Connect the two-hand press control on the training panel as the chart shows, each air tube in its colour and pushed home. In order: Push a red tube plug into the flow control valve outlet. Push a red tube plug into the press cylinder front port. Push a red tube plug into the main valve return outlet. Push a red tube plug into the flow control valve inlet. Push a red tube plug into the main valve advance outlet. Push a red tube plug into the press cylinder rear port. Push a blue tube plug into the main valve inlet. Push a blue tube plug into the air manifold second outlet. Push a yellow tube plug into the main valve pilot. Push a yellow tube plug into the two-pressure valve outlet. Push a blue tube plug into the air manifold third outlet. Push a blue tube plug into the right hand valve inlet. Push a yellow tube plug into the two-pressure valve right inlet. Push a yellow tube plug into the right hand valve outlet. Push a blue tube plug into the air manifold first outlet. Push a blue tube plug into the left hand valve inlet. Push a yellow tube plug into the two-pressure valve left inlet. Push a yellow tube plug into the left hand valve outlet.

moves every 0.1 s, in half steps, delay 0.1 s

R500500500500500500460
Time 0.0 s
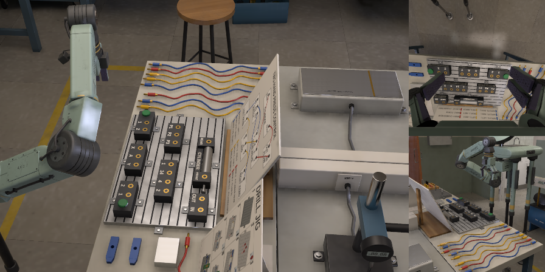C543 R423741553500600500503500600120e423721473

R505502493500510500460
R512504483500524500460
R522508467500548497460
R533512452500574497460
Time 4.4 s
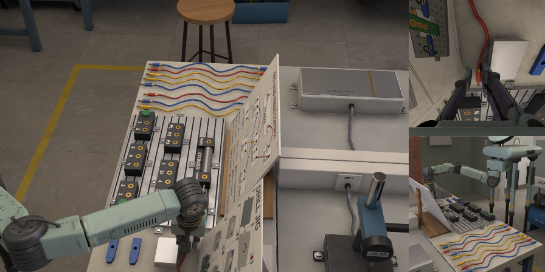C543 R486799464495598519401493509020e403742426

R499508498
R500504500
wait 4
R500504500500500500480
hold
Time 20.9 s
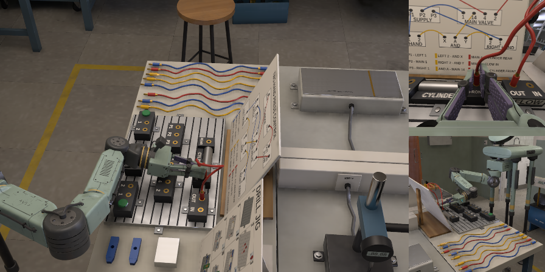C543 R495785520597521490491497400012e419751439

R499502498498502501508
R499502498500500503500
hold
hold
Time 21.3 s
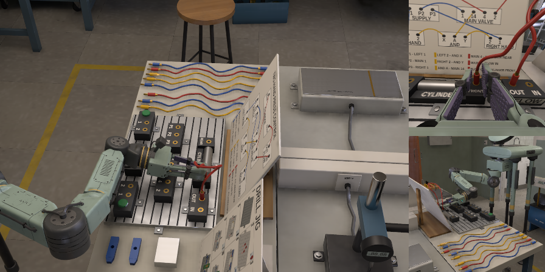C543 R494785520597522490490496401020e419751439

R496496501
R488490502
R471478503499500506500
R453466505502500512500
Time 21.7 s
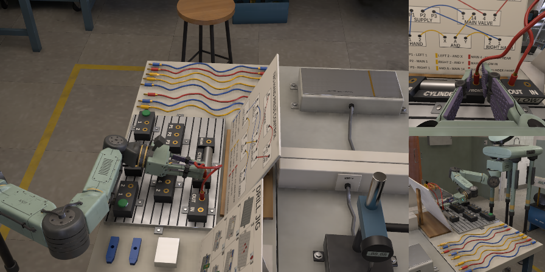C543 R491783520597524490491496401020e418750439

R430452506504500527500
R414446506504496543500e469456481
R402450503503488557500
R389458500502482566500
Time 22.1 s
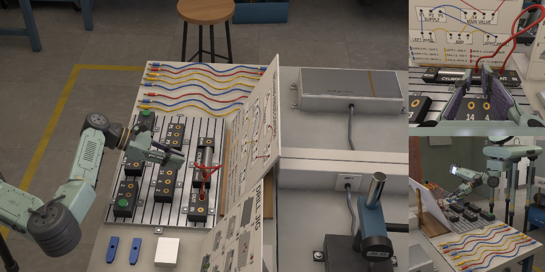C543 R473772521586551494496496400020e412742434

R381464497500476570500
R374468494499470571500
R373472493496470565500
R377474492493470555500e476474489
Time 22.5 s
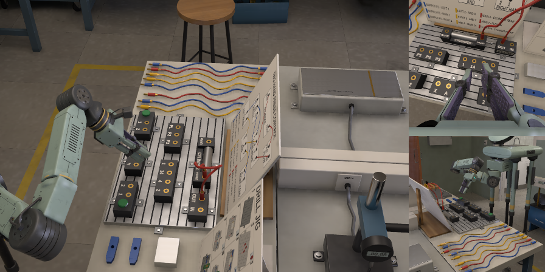C543 R447765520552585507517498402020e406740430

R383476492495470538500e471474487
R390474492498472523500e479492486
R414482493497478513500e490502490
R444490494499486506500
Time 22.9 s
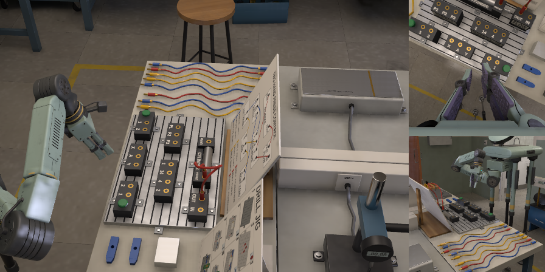C543 R424760518533594512537499407020e401737427

R470494498501492504500
hold
hold
hold
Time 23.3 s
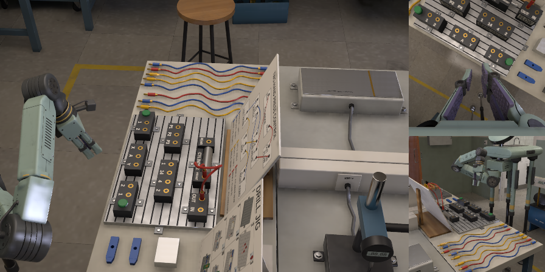C543 R420759518531594514540500408020e401738426

hold
hold
B500502499
B499504498
B498507497
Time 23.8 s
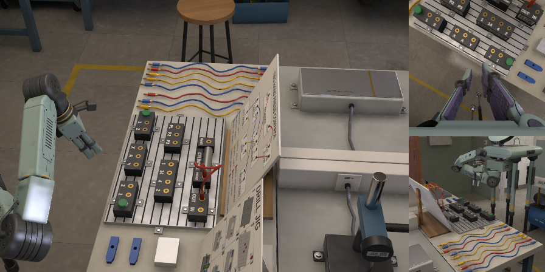C543 R420759518531594514540500408020e401738427

B498509496
B498511494
R500500500 B497513493
B496516492
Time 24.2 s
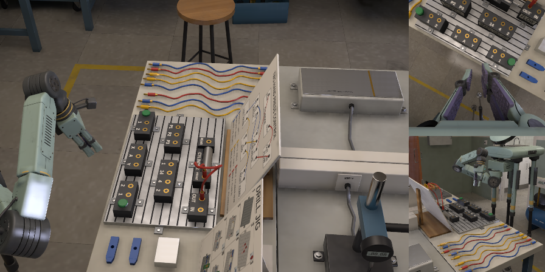C543 R420759521531594513538500408020e399738429

B496518491
B496521490
B496522489
B495524488
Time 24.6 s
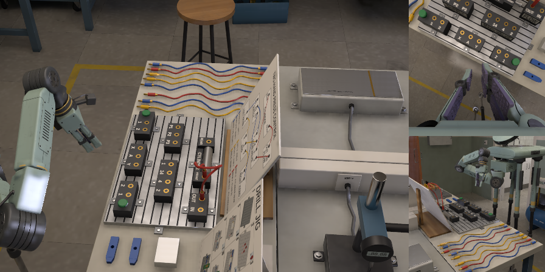C543 R419759526532594512536500407020e395738435

B494526487
B494528486
B494530485
B494532484
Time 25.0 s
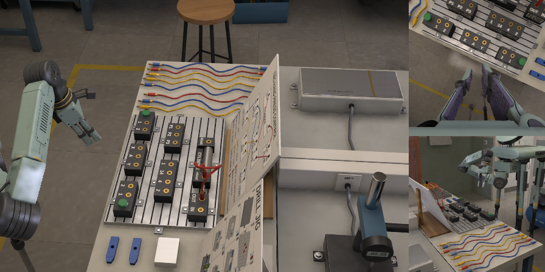C543 R418759532532594511532500405020e390738443

B493534484
B492535483
B492537482
B493538481
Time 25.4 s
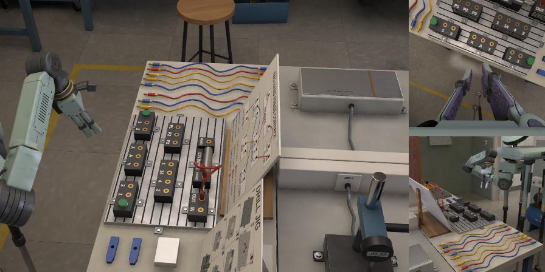C543 R417759541533594509527500404020e385738454

B493539481
B492540480
B491542479
B491543478
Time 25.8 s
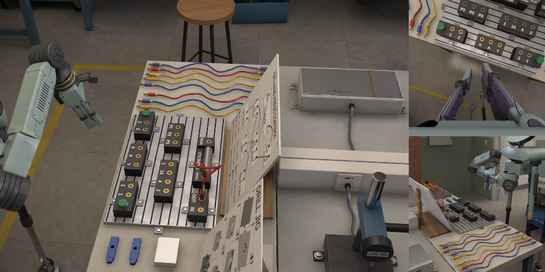C543 R417759551533594507521501402020e379738466

B491543479
B491545478
B491546478
B491545478
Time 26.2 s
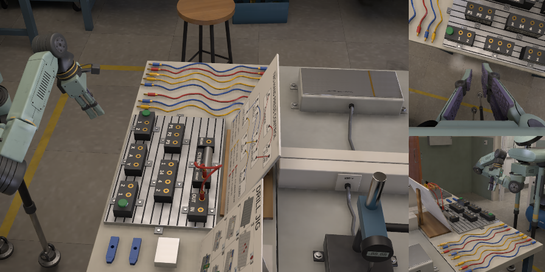C543 R417759563534594505514500401020e374738479

B491546477
B491547476
B491547477
B491546477
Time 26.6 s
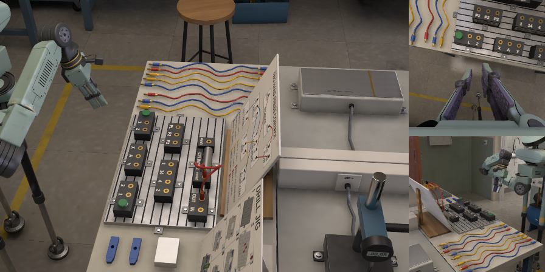C543 R419759574534594503507500400020e370738494

B490547477
B490546477
B491545478
B492545478
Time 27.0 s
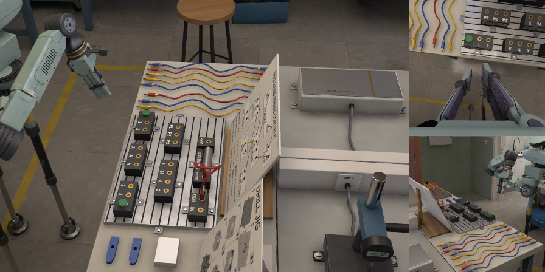C543 R420759585534594500500500400020e367738509

B491545478
B491543478
B491542479
B492542479
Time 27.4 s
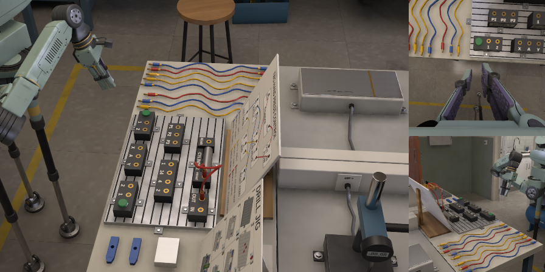C543 R423759595534594498493500400020e364738523

B492541480
B492541480
B492538481
B492537481
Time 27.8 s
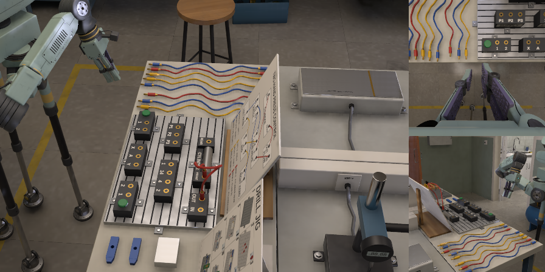C543 R426759605534594496487500401020e363738536

B493535483
B493535483
B493533484
B494531485
